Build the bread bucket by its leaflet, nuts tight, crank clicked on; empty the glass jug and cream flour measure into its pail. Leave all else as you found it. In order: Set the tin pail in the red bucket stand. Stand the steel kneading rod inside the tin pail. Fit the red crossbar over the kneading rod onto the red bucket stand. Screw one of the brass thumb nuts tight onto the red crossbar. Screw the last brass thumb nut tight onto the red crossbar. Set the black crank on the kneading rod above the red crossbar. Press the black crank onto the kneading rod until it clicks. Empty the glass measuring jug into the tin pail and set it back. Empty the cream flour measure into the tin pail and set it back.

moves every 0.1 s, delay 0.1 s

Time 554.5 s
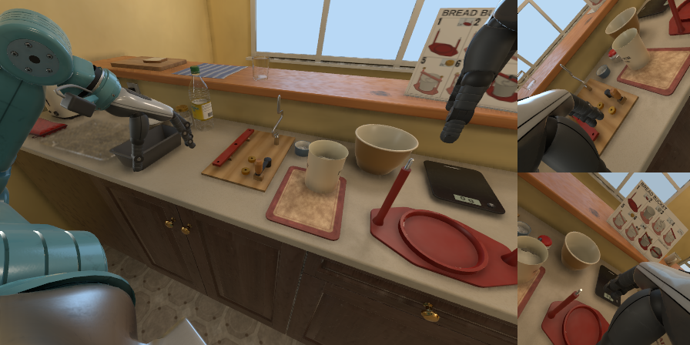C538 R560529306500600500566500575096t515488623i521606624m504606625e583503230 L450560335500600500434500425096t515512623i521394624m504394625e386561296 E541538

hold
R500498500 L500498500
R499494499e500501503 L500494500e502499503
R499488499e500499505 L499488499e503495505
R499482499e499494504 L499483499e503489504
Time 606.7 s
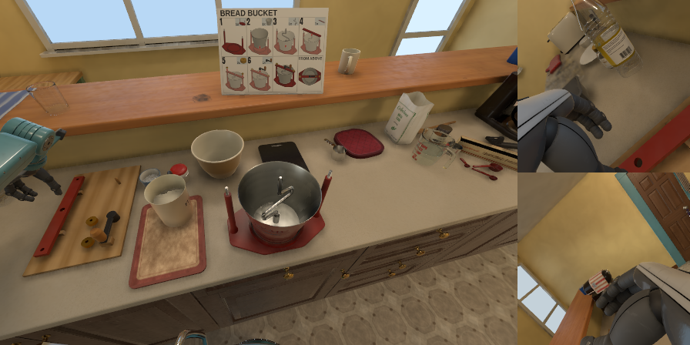C546 R619518332508514599600500492040t515519624i521574625m504574625e630550242 L341623339500600500597500523047t515483624i524422625m506421625e382569274 E505546

L499528501t500489498i500506499m500506499
L499525500t500500499i500501500m500501500
L500520500t500502500m500501500
L500518500m500498501
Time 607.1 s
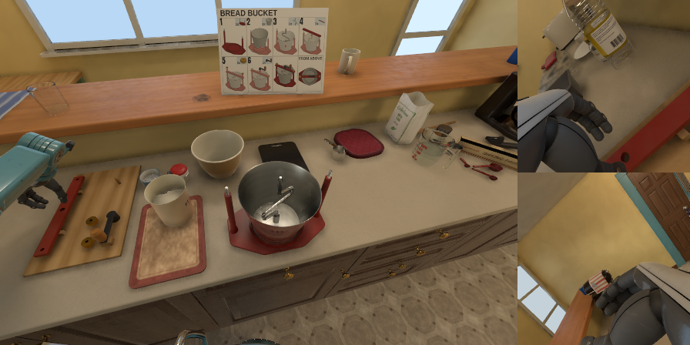C546 R619518332508514599600500492040t515519624i521574625m504574625e630550242 L340633339500600500597500523040t515479623i524424625m506424625e385572275 E505546

L500518500i500499500
L500516500
L500513500
L500507500
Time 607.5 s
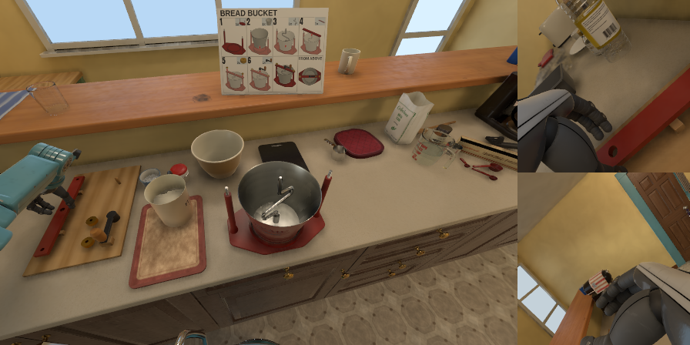C546 R619517332508514599600500492040t515519624i521574625m504574625e630550242 L341640339500600500597500523046t515483624i524422625m507422625e388574277 E505546

hold
L500500500
Lt500496500i500504500m500504500
Lt500490500i500509500m500510500
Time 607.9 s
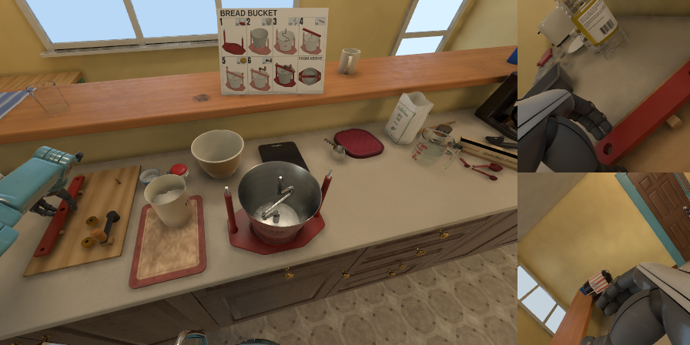C546 R619517332508514599600500492040t515519624i521574625m504574625e630550242 L341642339500600500597500523046t515483624i524422625m507423625e389575278 E505546

Lt500488500i500512500m500512500
Lt500489500i500512500m500513500
Lt500497499i500501500m500502499
Lt501485495i499505498m499506496
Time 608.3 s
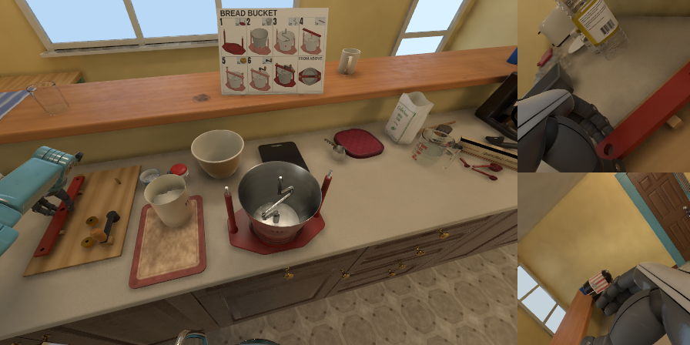C546 R619517332508514599600500492040t515519624i521574625m504574625e630550242 L340641339500600500597500523028t515476625i524432626m507433627e389575278 E505546

Lt503473490i498510496m499511494
Lt503470489i498514496m499514494
Lt503470489i498516495m499516494
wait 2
Lm500516494
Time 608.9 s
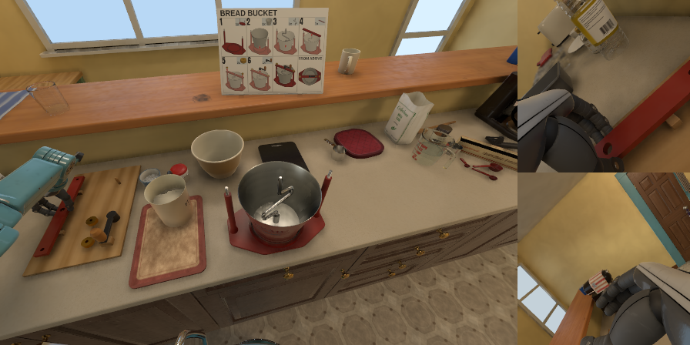C546 R619518332508514599600500492040t515519624i521574625m504574625e630550242 L341642339500600500597500523026t515473624i524432625m506432625e389575277 E505546

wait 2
L500494500
L500486500
L503475500
L508465500
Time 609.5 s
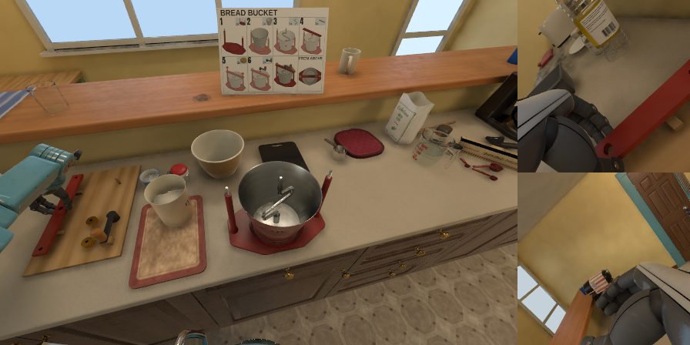C546 R619517332508514599600500492040t515519624i521574625m504574625e630550242 L341637339500600500597500523026t515473624i524432625m507432625e387574275 E505546

L514456499
L518449499
L520445499
L521444499e490482498
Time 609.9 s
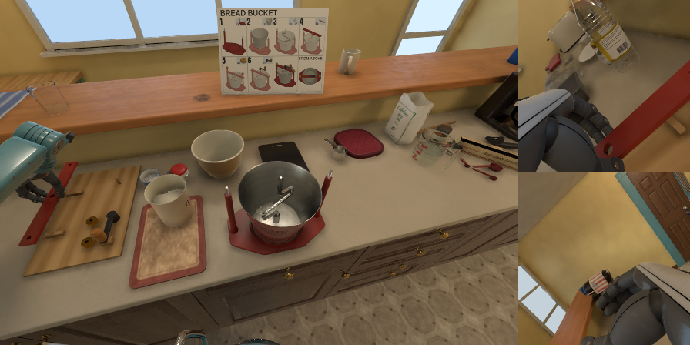C546 R619517332508514599600500492040t515519624i521574625m504574625e630550242 L347621339499600500597500523026t515473624i524432625m507432625e382570272 E505546

L522443499e493481501
L522444499e496482504
L523449500500501499500e496478505
L524457500500503500500e492466503
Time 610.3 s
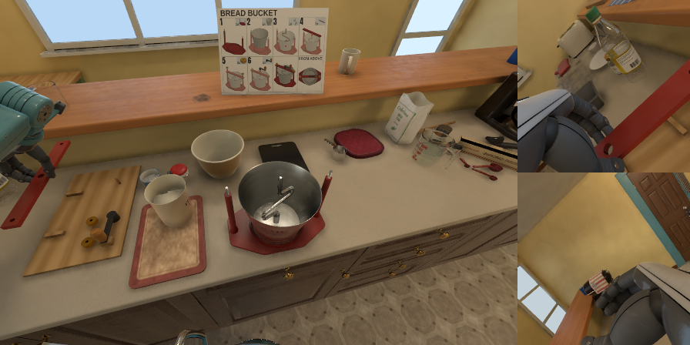C546 R619517332508514599600500491040t515519624i521574625m504574625e630550242 L356599338500600500597500523026t515473624i524432625m507432625e378563271 E505546

L526464500500504500500e491458500
L535472498500507499500e493460499
L546478497500511499500e496467499
L553487496499514499500e499477501
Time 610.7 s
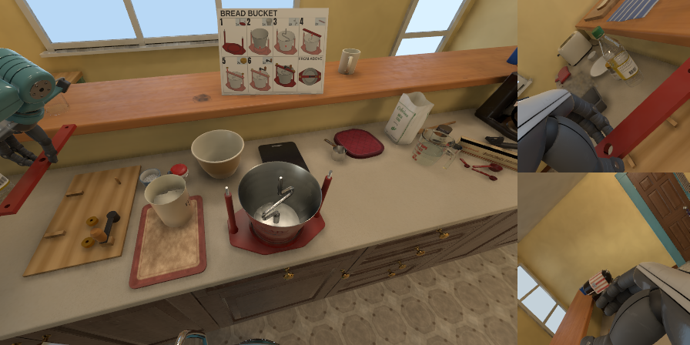C546 R619518333508514599600500491040t515519624i521574625m504574625e630550242 L371585338499600501599501512026t515473624i524433625m507432625e375546271 E505546

L555494497499516499500e504486507
L556498498499517499500e506491509
L557498499500517499500e509492513
L557498498500517500500e511494515
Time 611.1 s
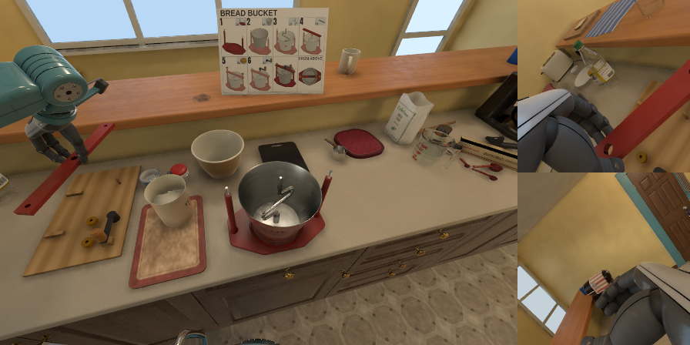C546 R619517332508514599600500491040t515519624i521574625m504574625e630550242 L391584336500600500600500491026t515473624i524433625m507432625e376542273 E505546

L557497498500517500500e514495518
L557498498500517499500e515488518
L556499497500517499500e519480520
Re500501500 L556498497500517499500e522476520
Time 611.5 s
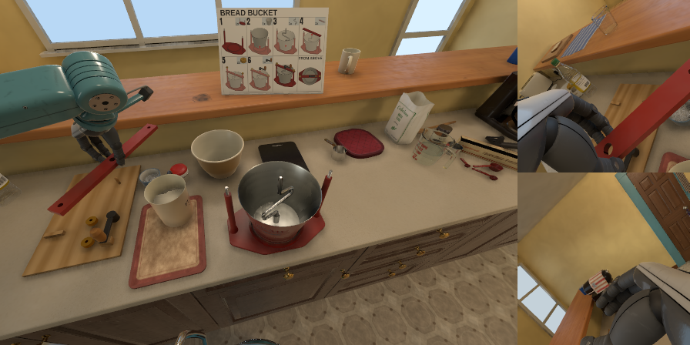C546 R619517332508514599600500492040t515519624i521574625m504574625e630550242 L415584336500600500594500467026t515474624i524433625m507433625e381539280 E505546

L556498497500517499500e526474520
L556498497500517500500e529473520
L555497498500516500500e534470519
L555497498499516500500e534477518
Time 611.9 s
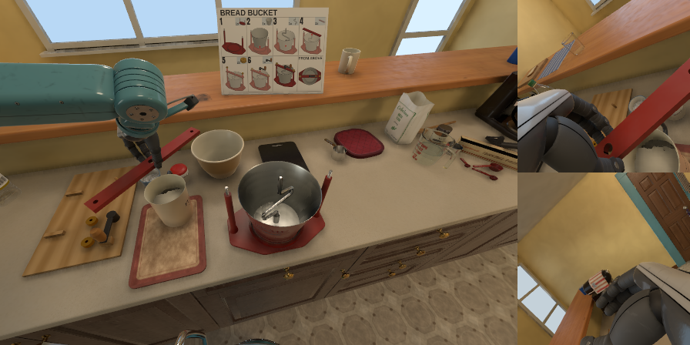C546 R619517332509514599600500491040t515519624i521574625m504574625e630550242 L441585334500600501582501443026t515474624i524433625m507433625e396526291 E505546

L555498497499517500500e535488518
L555499497500517499500e535495517
L555499497500517499500e535496515
L555498497500517499500e537496513
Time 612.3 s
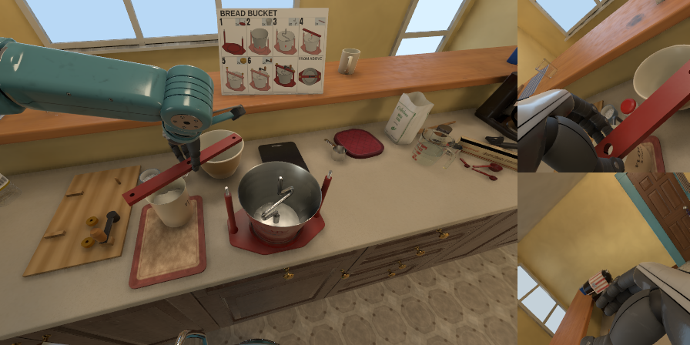C546 R619518333508514599600500491040t515519624i521574625m504574625e630550242 L461585333499600500568500427026t515473624i524433625m507433625e407523297 E505546

L556497497500517500500e537499512
L556498497500517500500e539499510
L555498497500517499500e539501508
L555498498500517499500e537503506
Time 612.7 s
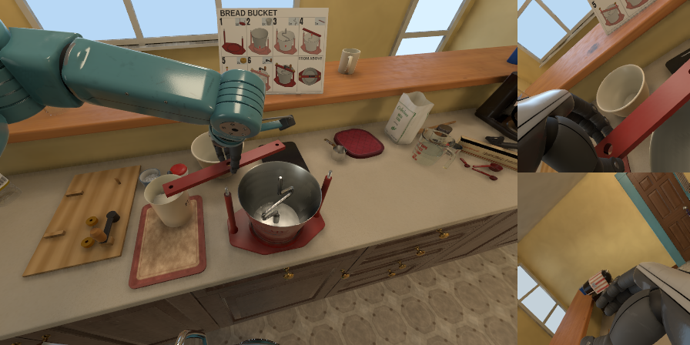C546 R619518332509514599600500491040t515519624i521574625m504574625e630550242 L484585332499600500548500412026t515473624i524433625m507433625e423522302 E505546

L554498498500516499500e537507505
L550499497501515499500e534507503
L544500497501514499500e529505501
L530505498500510500500e521504500
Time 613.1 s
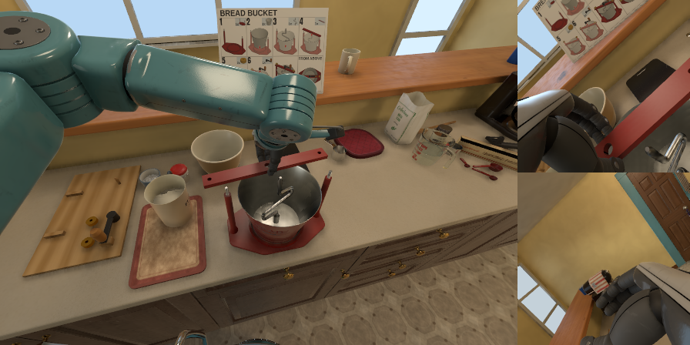C546 R619518332509514599600500491040t515519624i521574625m504574625e630550242 L506585331500600500527500404026t515473624i524433625m507433625e439525304 E505546

L515510499500505500500e513505500
Re500500500 L505509500
hold
hold
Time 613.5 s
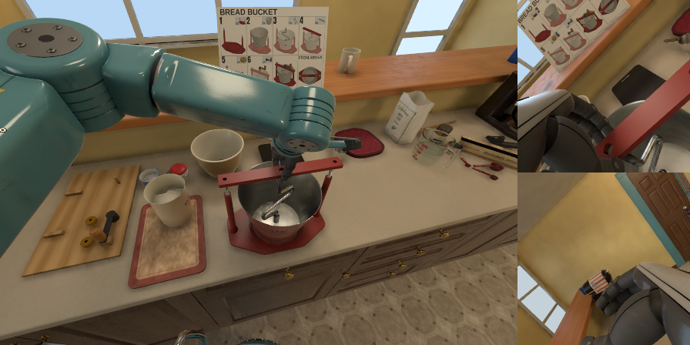C546 R619517332508514599600500491040t515519624i521574625m504574625e630550242 L512589331500600500520500402026t515473624i524433625m507433625e446526304 E505546

hold
hold
L499501501
L499505501500500501500
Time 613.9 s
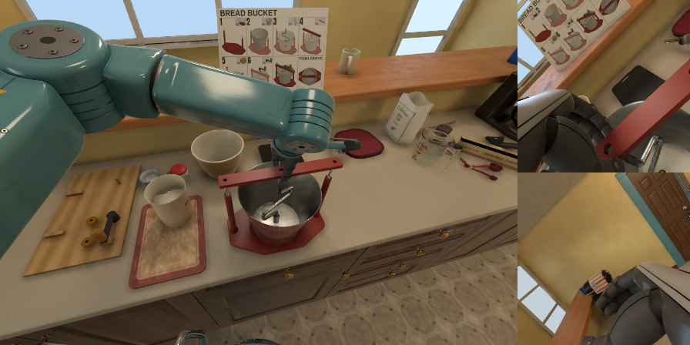C546 R619518332508514599600500492040t515519624i521574625m504574625e630550242 L512589331500600500521500402026t515474624i524433625m507433625e445526304 E505546

L500507500499500502500
L501506500
L500504500
L500504500
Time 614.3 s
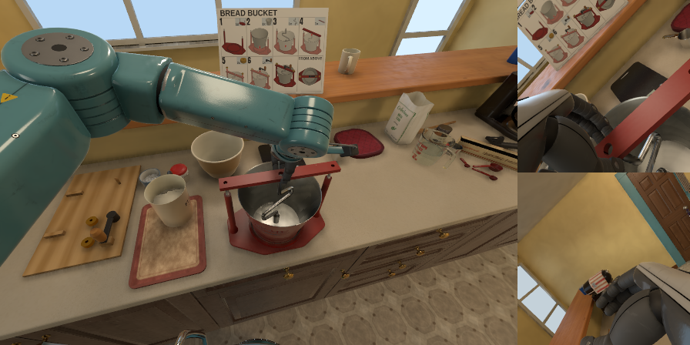C546 R619518332508514599600500492040t515519624i521574625m504574625e630550242 L512593331498600499521499402026t515474624i524433625m507433625e446528304 E505546

L500503500
L500503500
L500503500
L500504499
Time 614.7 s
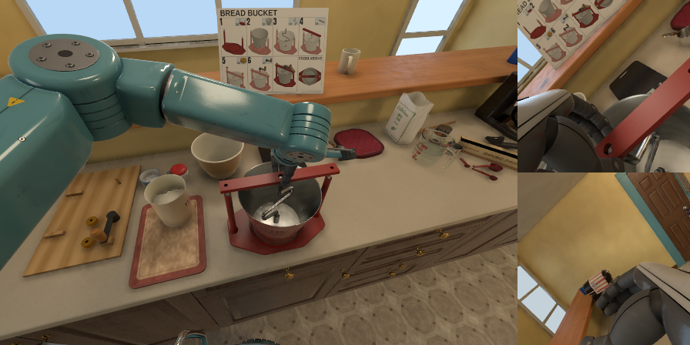C546 R619518332508514599600500492040t515519624i521574625m504574625e630550242 L512595331498600499521499402026t515474624i524433625m507433625e447530304 E505546

L500506499
L500508499
L500509500
L500508500
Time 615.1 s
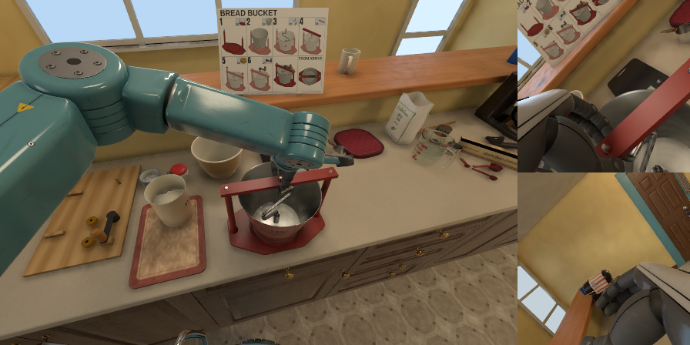C546 R619518332508514599600500492040t515519624i521574625m504574625e630550242 L512599331498600499521499402026t515474624i524433625m507433625e447532305 E505546

L500504500
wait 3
L500499499t502484495i499507498m499508497
Lt501500500i500501500m500501500
Lt500501500i500499500m500499500
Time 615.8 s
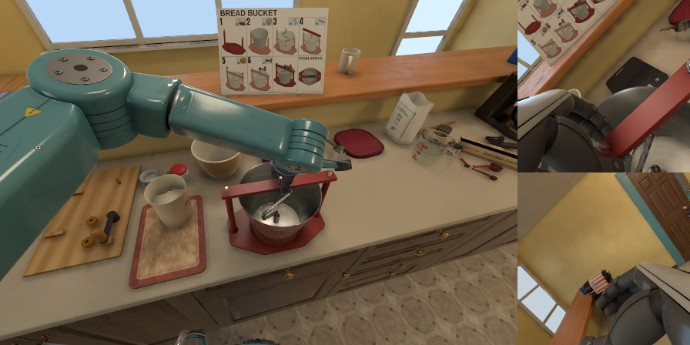C546 R619518332508514599600500492040t515519624i521574625m504574625e630550242 L512601331498600499521499402026t515474624i524432625m507432625e447533305 E505546

Lt500501500i500498500m500498500
L500499500t500501500i500498500m500498500
Lt500502500i500497500m500498500
Lt500509500i500492500m500492500
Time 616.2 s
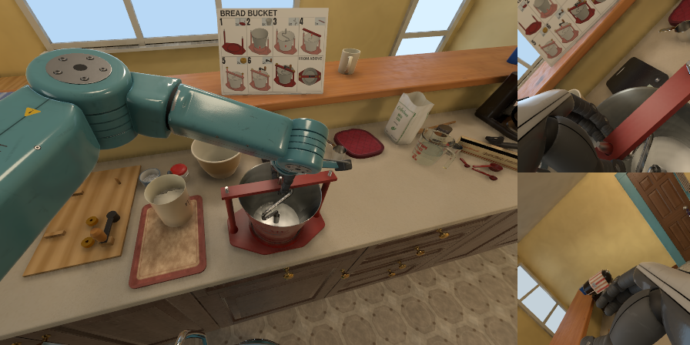C546 R619518332508514599600500492040t515519624i521574625m504574625e630550242 L512600331498600499521500402032t515476624i524430625m506430626e447533305 E505546

Li500493500m500493500
Lt500506500i500496500
Li500499500
hold
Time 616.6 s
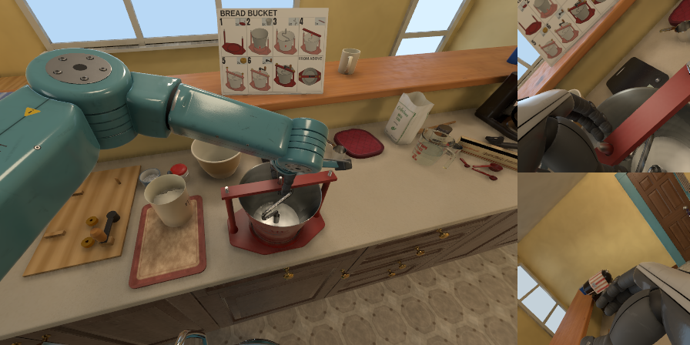C546 R619518332508514599600500492040t515519624i521574625m504574625e630550242 L512600331498600499521499402046t515484624i524423625m507423626e447533305 E505546

hold
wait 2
L500490500
L499479500
L493468500500499500500
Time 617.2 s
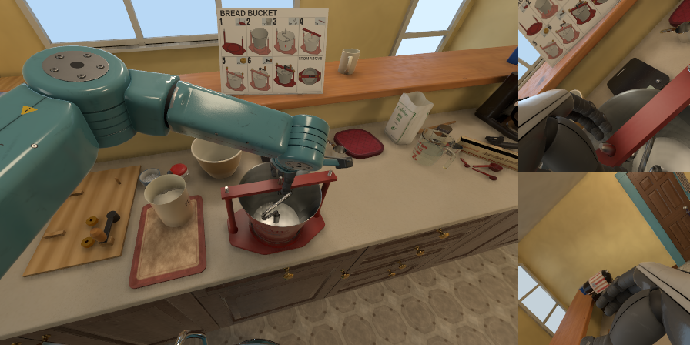C546 R619518332508514599600500492040t515519624i521574625m504574625e630550242 L512596331498600499521499402046t515484624i524423625m507423626e446531305 E505546

L483466500e482477497
L464476499500499500500
L446490499500499500500
L436498500500498500500
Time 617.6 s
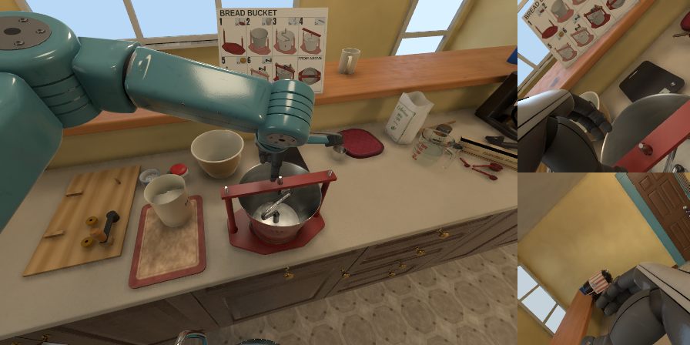C546 R619517332508514599600500492040t515519624i521574625m504574625e630550242 L498586331499600500522500402046t515484624i524423625m507423626e432524304 E505546

L434500500e437496487
L434500499500498500500
L435500499
L434500499499498501500
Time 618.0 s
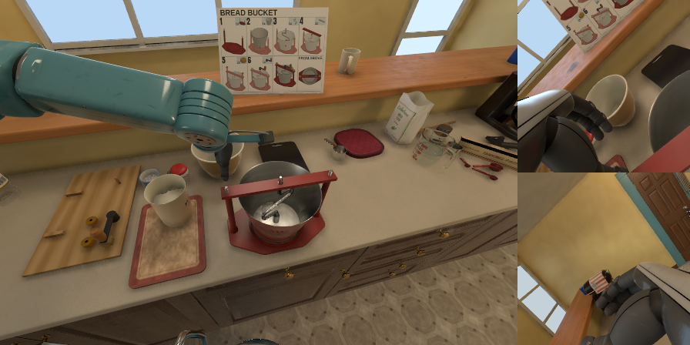C546 R619517332508514599600500492040t515519624i521574625m504574625e630550242 L471586331499600500524500403046t515484624i524423625m507423626e405524296 E505546

L434501499499498501500e443505465
L435501499500498500500e446506459
L436500499500498500500
L435500499500498500500
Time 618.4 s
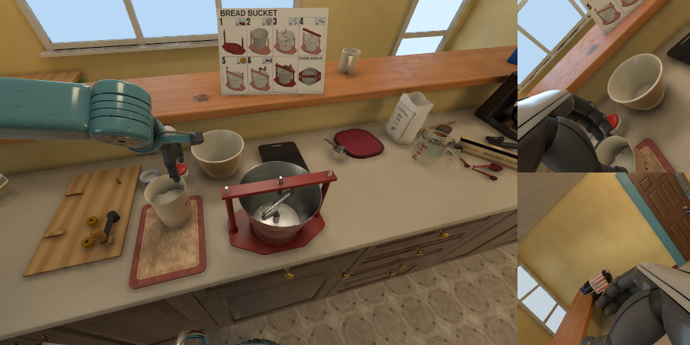C546 R619517332508514599600500492040t515519624i521574625m504574625e630550242 L444586331499600500527500404046t515484624i524423625m507423626e383528280 E505546

L434500500500498500500
L434501499500498500500
L435503499
L437512499500498500500
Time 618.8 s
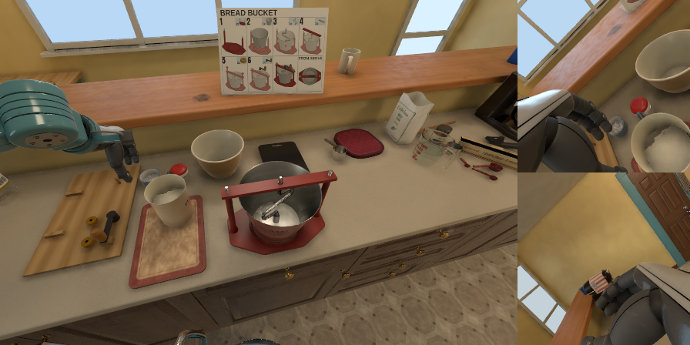C546 R619517332508514599600500492040t515519624i521574625m504574625e630550242 L420587330500600500529500404046t515484624i524423625m507423626e370534263 E505546

L440523500
L445533500
L449540500
L451543499
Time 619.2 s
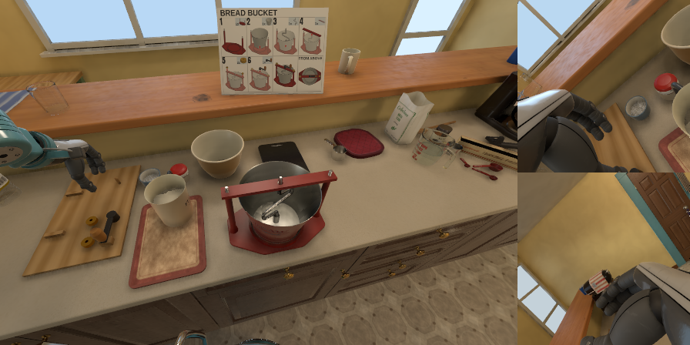C546 R619517332508514599600500492040t515519624i521574625m504574625e630550242 L395597330500600499530499405046t515484624i524423625m507423626e364542246 E505546

L452543499501499501500
L455540499
L459537499
L469528500
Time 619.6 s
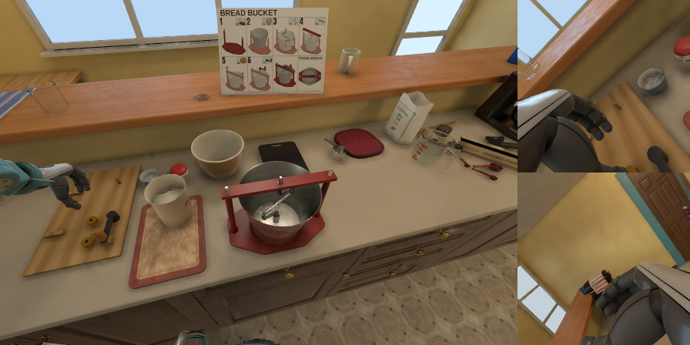C546 R619517332508514599600500492040t515519624i521574625m504574625e630550242 L374616330499600500531500405046t515484624i524423625m507423626e363545240 E505546

L479519500
L490509500
hold
hold
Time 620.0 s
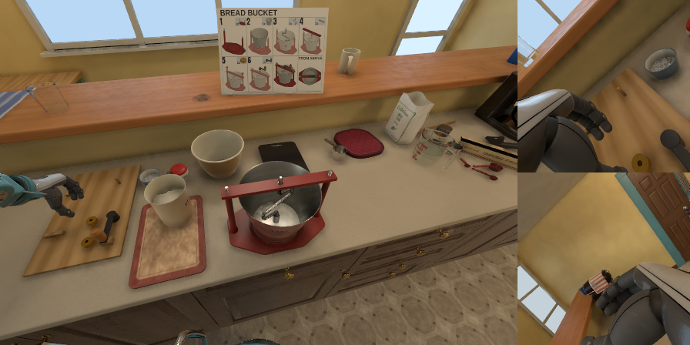C546 R619517332508514599600500492040t515519624i521574625m504574625e630550242 L368622330499600500531500405046t515484624i524423625m507423626e363545240 E505546

hold
hold
L500508501t500499500m500501499
L500517501500500499500t500492499i499503500m500504499
L500524500t500497500i500502500m500503500
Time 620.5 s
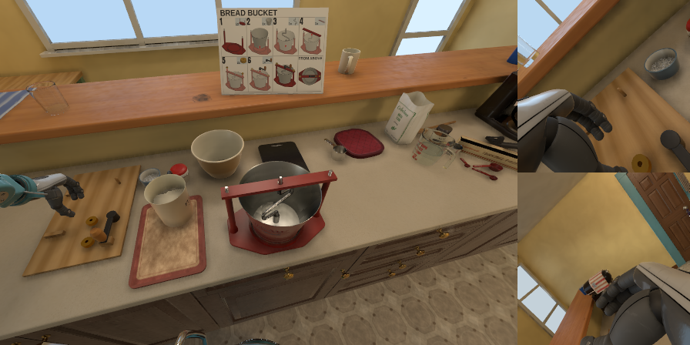C546 R619517332508514599600500492040t515519624i521574625m504574625e630550242 L368623330499600500531501405046t515484624i524423625m507423626e363545241 E505546

L500527500t500494500i500503500m500503500
L501525500t501487498i499507499m500507499
L500521500t500498500i500501500m500502500
L500519500t500503500m500499500
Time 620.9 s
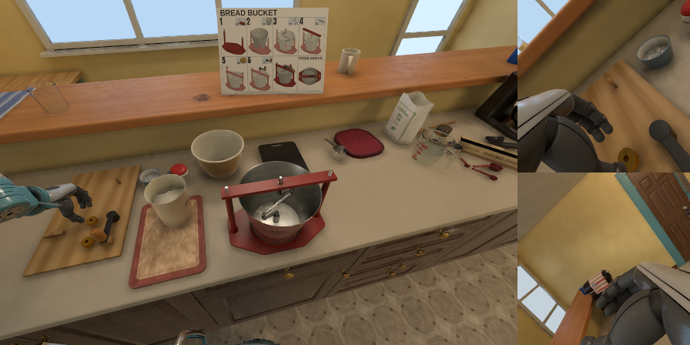C546 R619517332508514599600500492040t515519624i521574625m504574625e630550242 L368633330500600500531500405035t515477624i524427625m506427625e364546246 E505546

L500518500
L500517500i500499500
L500514500
L500509499
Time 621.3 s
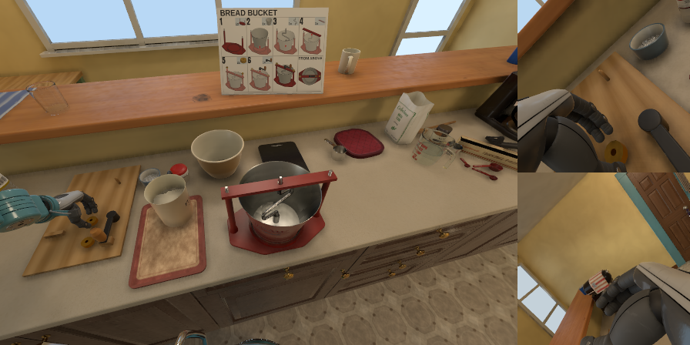C546 R619517332508514599600500492040t515519624i521574625m504574625e630550242 L368641330500600500531500405037t515479624i524426625m507426625e365548251 E505546

hold
hold
Lt500498500i500502500m500502500
Lt500492500i500507500m500508500
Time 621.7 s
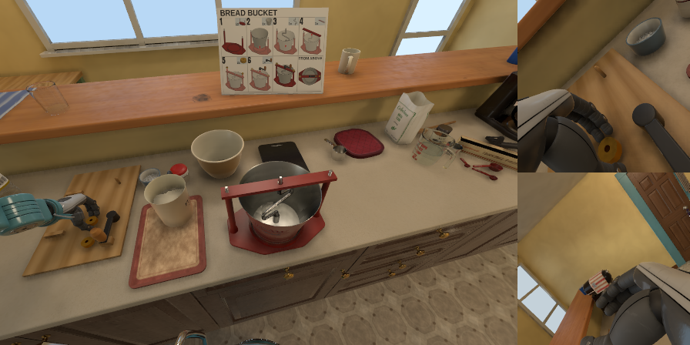C546 R619517332508514599600500492040t515519624i521574625m504574625e630550242 L368643330500600500531500405038t515480624i524427625m507426625e366548252 E505546

Lt500489500i500511500m500512500
Lt500489500i500511500m500511500
Lt500499500i500500499m500500499
Lt501489497i499502499m499503498
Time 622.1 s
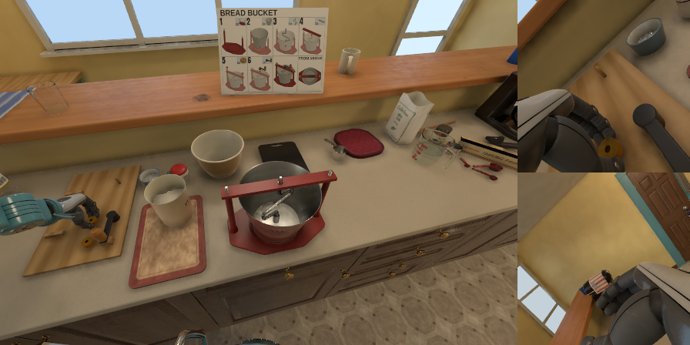C546 R619517332508514599600500492040t515519624i521574625m504574625e630550242 L368643330500600500531500405024t515474625i524435626m507434626e366548252 E505546

Lt502480493i499505497m499507495
Lt501484495i499505499m500507497
Lt501485496i499509498m500510497
hold
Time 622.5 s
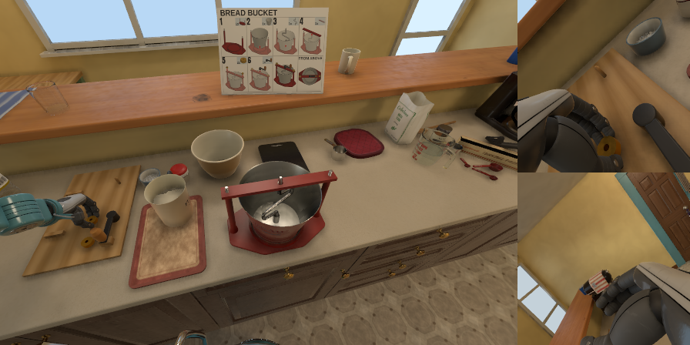C546 R619517332508514599600500492040t515519624i521574625m504574625e630550242 L368643330500600500531500405022t516470623i524434625m506433625e366548252 E505546

hold
Lt501484495i499507498
hold
hold
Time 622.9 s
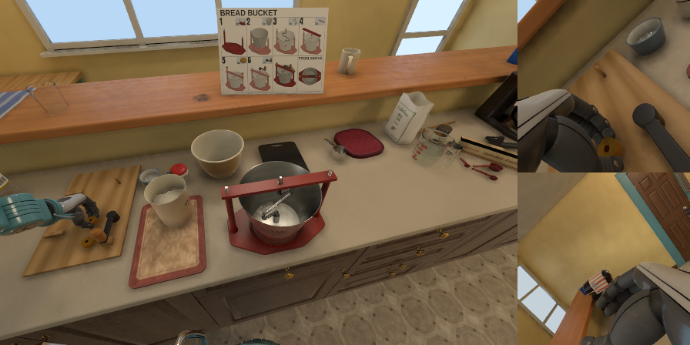C546 R619517332508514599600500492040t515519624i521574625m504574625e630550242 L368643330500600500531500405021t515471624i524436625m506434625e366548252 E505546

L500491500
L501481500
L504469500500499500500
L507461500500498500500
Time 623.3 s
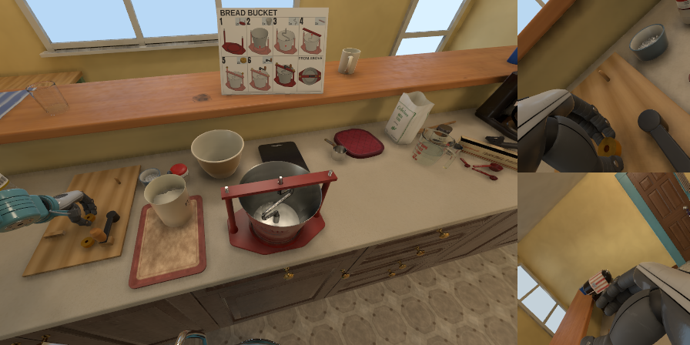C546 R619517332508514599600500492040t515519624i521574625m504574625e630550242 L369638330500600500531500405021t515471624i524436625m506434625e365547250 E505546

L511451500500497500500t501483495m500510496
L514443500499497500500t502480494i499508498m500511496
L516438500499497499500t502478492i499509497m499512495
L516438500500496499500t502477492i498510497m499513495
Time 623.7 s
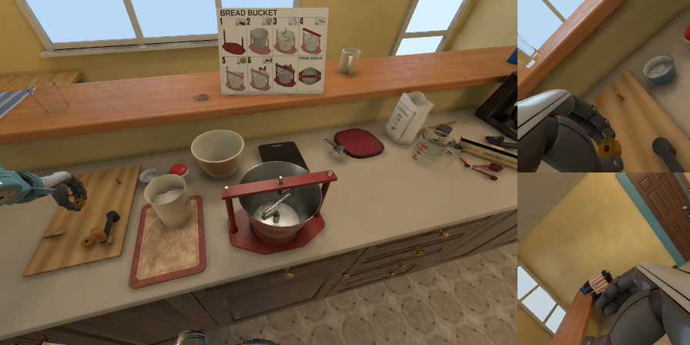C546 R619517332508514599600500492040t515519624i521574625m504574625e630550242 L374613330500600500535500407021t515471624i524436625m507434625e363544239 E505546

L519440500500496500500i498510497
L525443500499497500500
L537455499499497500500
L548470499500497500500
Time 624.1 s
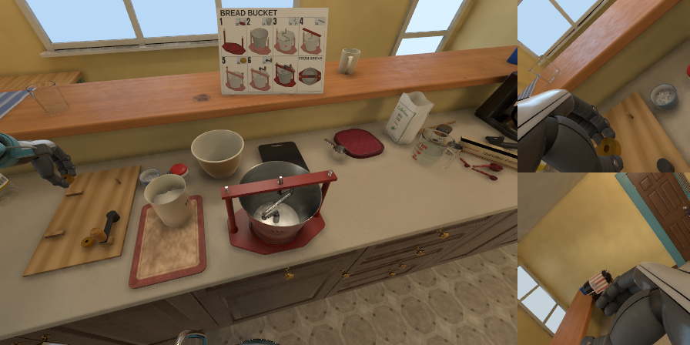C546 R619517332508514599600500491040t515519624i521574625m504574625e630550242 L385590329501600500540500408020t515470624i523436625m506434625e363543240 E505546

L556485499500497500500
L559495499e508491538
Re501498498 L560500499499498500500e513488543
L560500499500498500500
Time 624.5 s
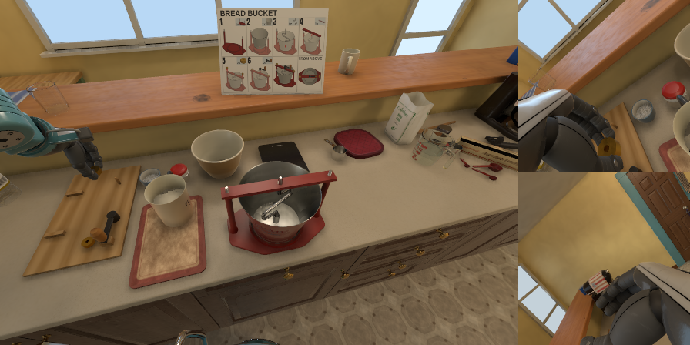C546 R619518333508514599600500491040t515519624i521574625m504574625e630551242 L406587329500600500543500410020t515470624i523436625m506434625e365541250 E505546

L560500499500498500500
L560501498500498499500
L559501498499498499500e535489550
L559501498499498500500e540488550
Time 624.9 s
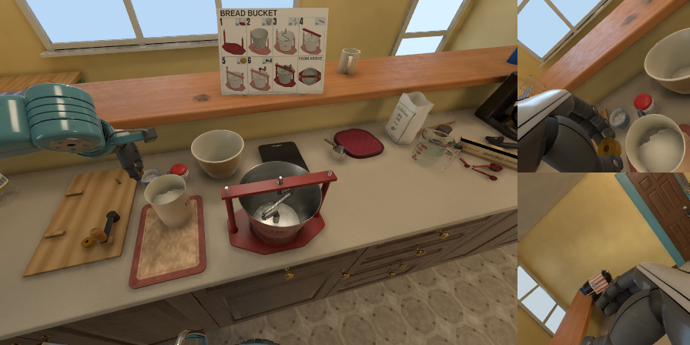C546 R619517332509514599600500491040t515519624i521574625m504574625e630550242 L434587328501600500546500411020t515470624i523436625m506434625e378535276 E505546

L560500499e546491548
L560501498500499500500e550496544
L560501498500498499500e554495538
L560501498500498499500e559491533
